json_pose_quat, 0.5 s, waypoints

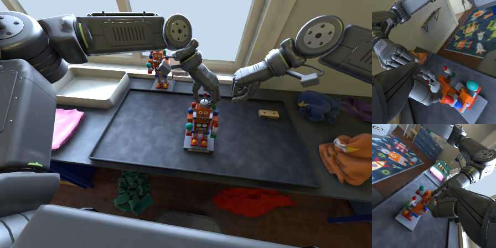R 457 -97 269, 0 9 -100, -2 100 9, 0, tips 29 55 86, 17 35 53, 4 34 53, -8 31 50, -18 32 46. L 464 0 244, 0 1 -100, 28 96 1, 24, tips 13 -23 104, 20 -59 105, 5 -59 105, -8 -36 47, -18 -35 43. Base. Camera 129 10 555, 61 9 -79, 14 -99 0
{"right": {"position": [0.457, -0.097, 0.269], "rotation": [0.001, 0.012, -0.999, -0.044], "gripper": 0.000, "thumb": [0.029, 0.055, 0.086], "index": [0.017, 0.035, 0.053], "middle": [0.004, 0.034, 0.053], "ring": [-0.008, 0.031, 0.050], "little": [-0.018, 0.032, 0.046]}, "left": {"position": [0.464, 0.000, 0.244], "rotation": [0.001, 0.141, 0.990, 0.006], "gripper": 0.024, "thumb": [0.013, -0.023, 0.104], "index": [0.020, -0.059, 0.105], "middle": [0.005, -0.059, 0.105], "ring": [-0.008, -0.036, 0.047], "little": [-0.018, -0.035, 0.043]}, "base": [0.000, 0.000, 0.000]}

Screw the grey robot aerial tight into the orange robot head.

{"right": {"thumb": [0.030, 0.055, 0.086], "middle": [0.005, 0.034, 0.054], "ring": [-0.009, 0.031, 0.050], "little": [-0.018, 0.031, 0.046]}, "left": {"position": [0.461, -0.002, 0.246], "rotation": [-0.005, -0.444, 0.896, -0.003], "gripper": 0.026, "thumb": [0.013, -0.020, 0.104], "index": [0.020, -0.060, 0.105], "ring": [-0.008, -0.036, 0.050], "little": [-0.018, -0.035, 0.045]}}
